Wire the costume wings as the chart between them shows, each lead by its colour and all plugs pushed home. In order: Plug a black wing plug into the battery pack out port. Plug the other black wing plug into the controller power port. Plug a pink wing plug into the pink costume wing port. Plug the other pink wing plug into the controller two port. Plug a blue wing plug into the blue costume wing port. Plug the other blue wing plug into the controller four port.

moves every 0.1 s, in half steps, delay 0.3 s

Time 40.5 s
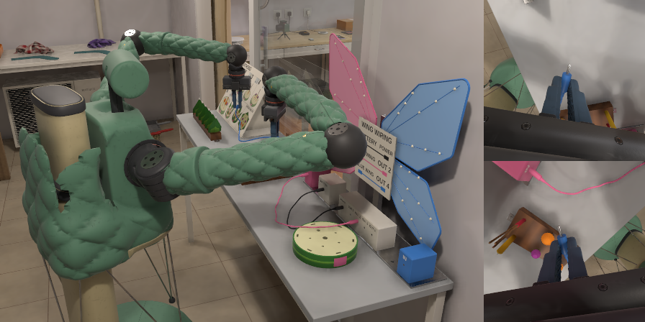C526 R528675657499600500467500406010e560631539 L494674745500600501599500483011e379614801

R531498407498474499500 L529496391500520500500e592484467
R532496410498476499500 L533496393498522499500e593484463
R533494414498478499500 L533496397498522499500e593486459
R532496416498476499500 L536496396498522499500e597488454
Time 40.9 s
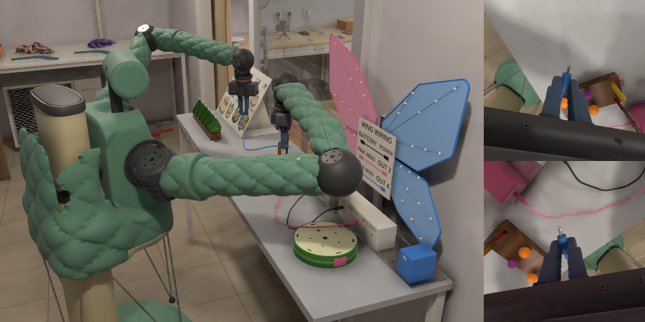C526 R535675637499600501484501401010e554640517 L501674722500600501595500468011e396609795

R533496419498478499500 L537498398498520499500e596492451
R536496417500478500500 L539498397498520499500
R537498420500480500500 L543500399501522498500
R538498423498480499500 L545500399501522498500e597500437
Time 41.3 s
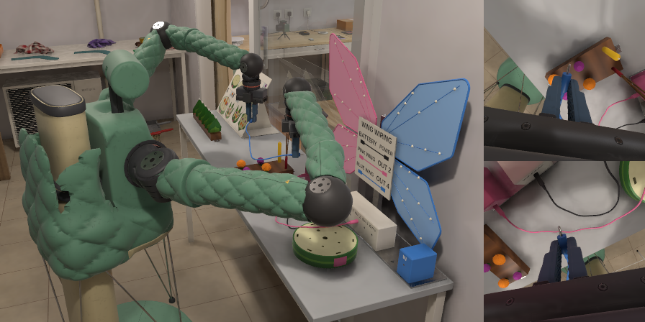C526 R542675619499600500501500400010e544649500 L509673700500600500588500453011e414604786

R539498425498482499500 L549500399498522499500e597502430
R538498429500482500500 L550500403498520499500e593506431
R540498430500482500500 L552502402498520499500e595512425
R541498432499484497500 L552502404501520498500e589514423
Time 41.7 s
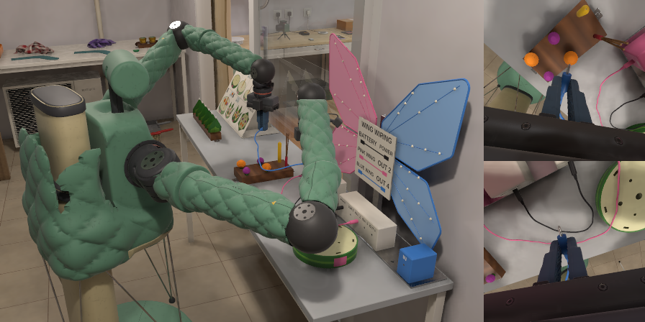C526 R551675602499600500516500401010e534658486 L518674679500600501580500440011e434602774

R541498432499484497500 L553502407501520498500e586516422
R538498435498486499500 L551502412499518497500e579516423
R532498444500488500500 L543500422498516499500e568518430
R525498456498490499500 L533500438498514499500
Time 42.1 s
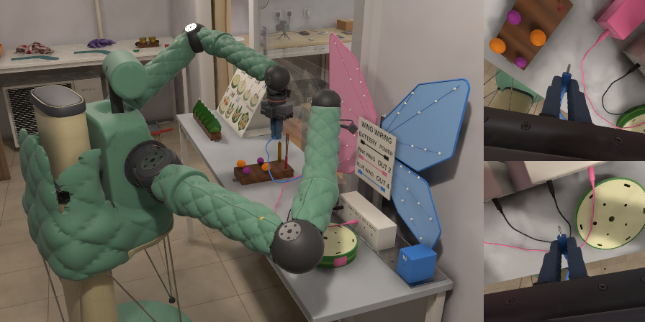C526 R558676590499600500527500404010e525664477 L528674661500600500572500431011e451603760

R518496470499492497500 L523500457500510500500
R508496486 L512498479
R500496496500498500500
L496496500499500497500
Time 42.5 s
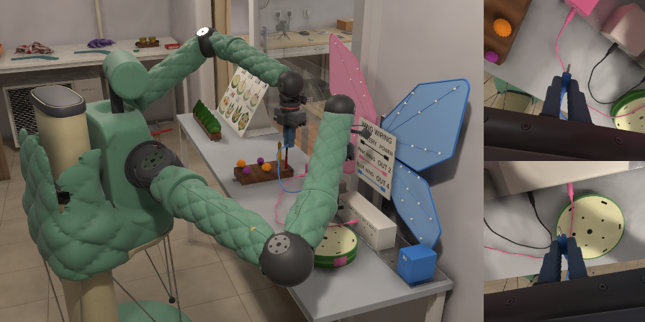C526 R566676577499600500536500407010e519668472 L539675643500600500562500422011e464605746

hold
hold
hold
hold
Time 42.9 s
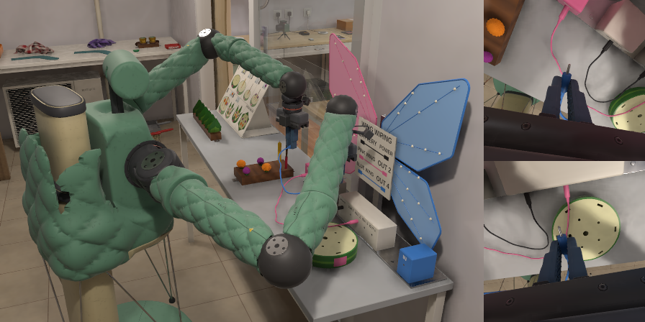C526 R567676575499600500538500407010e518669471 L540675642500600500561500421011e466605743

R497496503 L497498501
R496496505 L497498503
hold
hold
